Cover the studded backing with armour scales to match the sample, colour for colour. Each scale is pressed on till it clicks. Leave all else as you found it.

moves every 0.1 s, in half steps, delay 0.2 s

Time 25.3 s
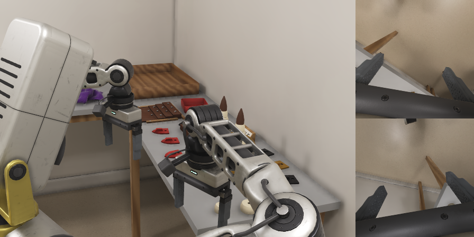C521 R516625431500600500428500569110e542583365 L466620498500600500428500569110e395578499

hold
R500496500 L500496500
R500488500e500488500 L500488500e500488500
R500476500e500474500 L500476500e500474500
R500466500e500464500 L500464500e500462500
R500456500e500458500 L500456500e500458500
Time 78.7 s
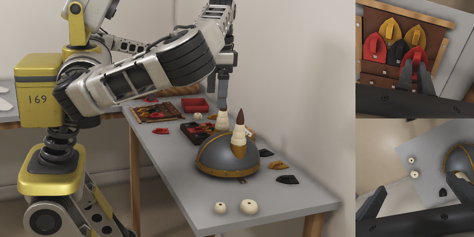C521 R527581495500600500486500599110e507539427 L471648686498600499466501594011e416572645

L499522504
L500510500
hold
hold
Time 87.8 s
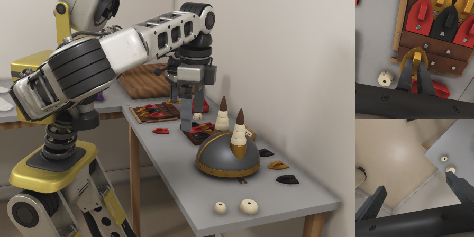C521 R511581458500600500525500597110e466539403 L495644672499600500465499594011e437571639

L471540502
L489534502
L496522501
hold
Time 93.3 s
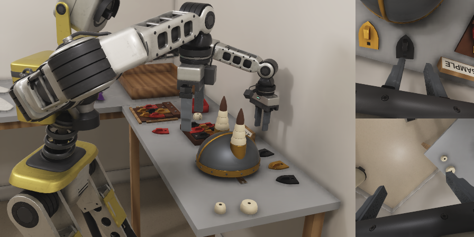C521 R511581458500600500525500597110e466539403 L580638585499600500459500591036e513568613

L533524409500498498500e538510424
L527532426
L517534451
L511532470
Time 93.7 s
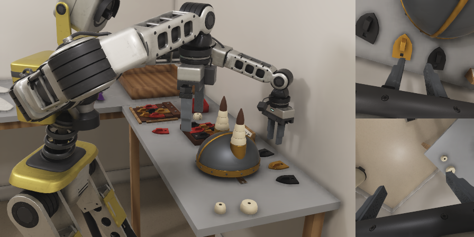C521 R511581458500600500525500597110e466539403 L587642564500600500457500590036e523570596

L505518487500500500500
hold
L500500500
hold
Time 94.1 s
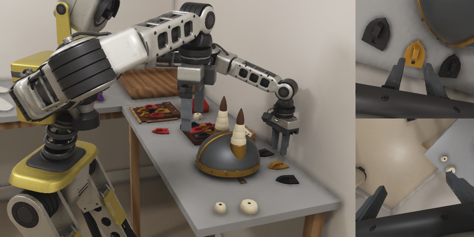C521 R511581458500600500525500597110e466539404 L589647558500600500457500590036e526574588

L500504500
L500522502
L500542502500498500500
L500550500
L500546498
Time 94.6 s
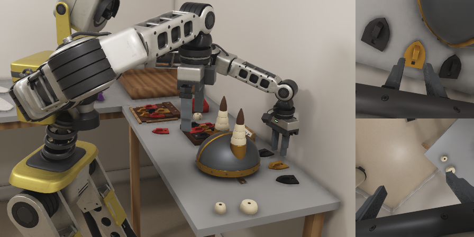C521 R511581458500600500525500597110e466539403 L589649558500600500457500590036e526575587

L502534500
L500522500
L500510500
hold
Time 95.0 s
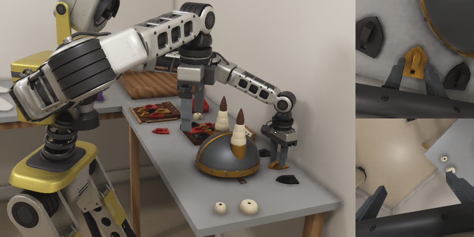C521 R511581458500600500525500597110e466539403 L589659558500600500456500590036e526581584

hold
L500500500500500500464
hold
hold
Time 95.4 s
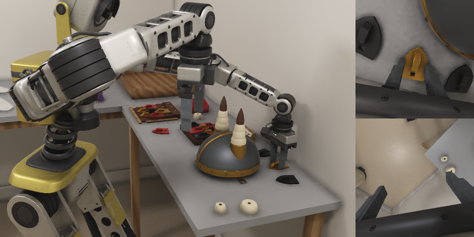C521 R511581458500600500525500597110e466539403 L589660558500600500456500590036e526581584

hold
hold
hold
L500474500
L500446502
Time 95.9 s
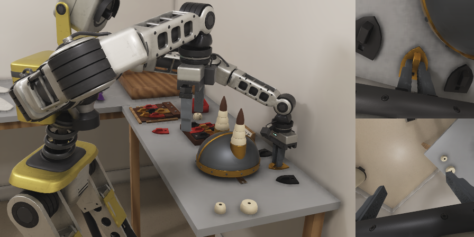C521 R511581458500600500525500597110e466539403 L589660558500600500456500590011e526581584

L495418513e494450537
L486406526500502500500e488440551
L475410548e476446570
L464426568500502502500e464456578
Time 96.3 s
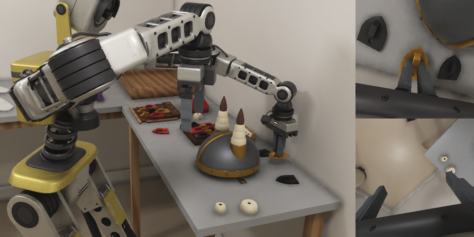C521 R511581458500600500525500597110e466539403 L588647560501600500456500590011e525576589

L456456586
L452482596500502502500
L449500599
L449512597500502500500
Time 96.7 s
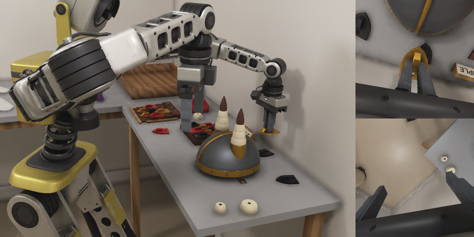C521 R511581458500600500525500597110e466539403 L580634575500600500458500591011e518566605

L447518597
L447522597502502502500
L444524594500502502500
L442522591500502500500
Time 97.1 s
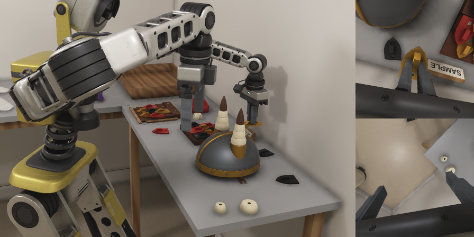C521 R511581458500600500525500597110e466539403 L569636596500600499459501591011e505567621

L438518591500502500500
L435516590
L429514586500502502500
L426510582
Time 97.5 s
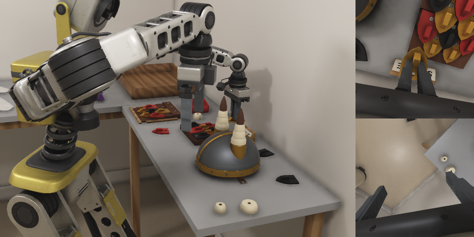C521 R511581458500600500525500597110e466539403 L556641616500600499460501592011e490569632

L422508581502502500500
L421506578502502500500e416508518
L419504576500502502500e415510513
L418504574500502502500e420512509
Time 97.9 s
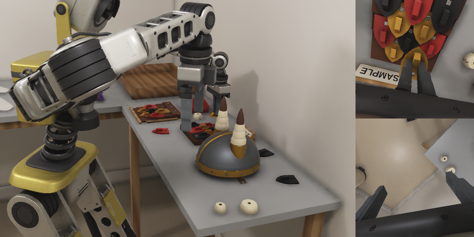C521 R511581458500600500525500597110e466539403 L540643634500600500462500592011e473571639

L416504573e419508504
L414502573500502500500e426510500
L414500573500502502500
L416502573500502502500
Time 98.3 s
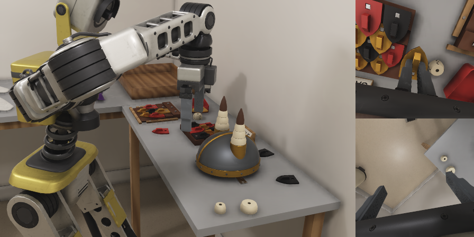C521 R511581458500600500525500597110e466539404 L522644650499600499463500593011e455573641

L416502573
L416500573500502500500
L414500573e453508489
L416504571502502500500
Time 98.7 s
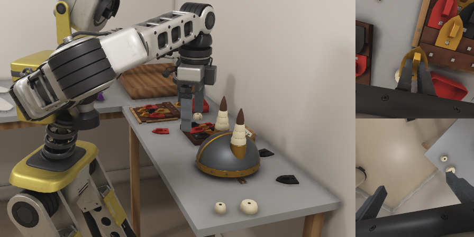C521 R511581458500600500525500597110e466538403 L504644666499600499464500593011e441573640

L424510565502502500500
L434518557
L449530542500502502500
L470538526
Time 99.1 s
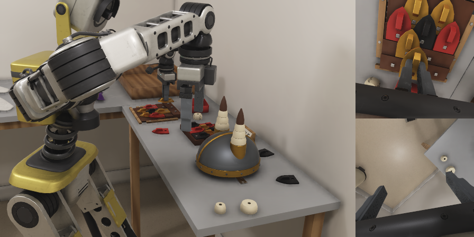C521 R511581458500600500525500597110e466539403 L487645680499600499466500594011e432575638

L487532513
L495520505
L500510500
hold
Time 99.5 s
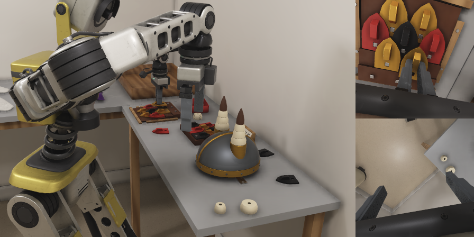C521 R511581458500600500525500597110e466539403 L481652685498600499467500594011e432577637

hold
hold
L500506500
L500510500
L500514500
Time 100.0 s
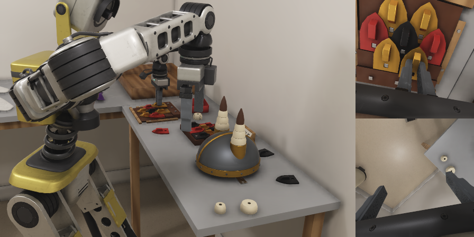C521 R511581458500600500525500597110e466539403 L481653685498600499467500594011e433577637

L500514500
L500516500
L498520500
L496528499
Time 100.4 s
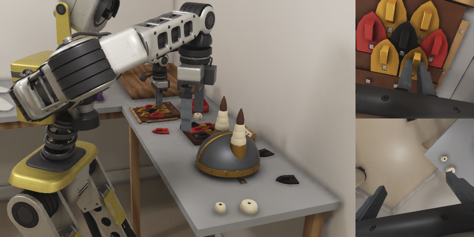C521 R511581458500600500525500597110e466539403 L481655685498600499467500594011e433578637

L494534499
L494534499
hold
L497534497
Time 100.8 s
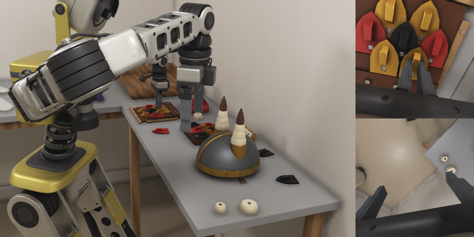C521 R511581457500600500525500597110e466539403 L481656685499600500466500594011e434578637

hold
L496532499
L498518500
L500502500498500502525
L500500500
L502498498
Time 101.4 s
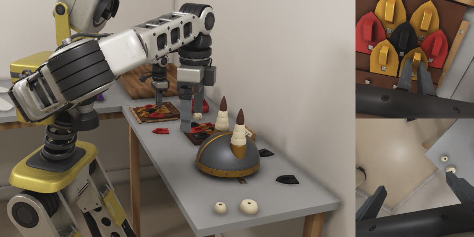C521 R511581458500600500525500597110e466539403 L481656685498600500467500594011e433578637

hold
hold
hold
L503476497
L511452488
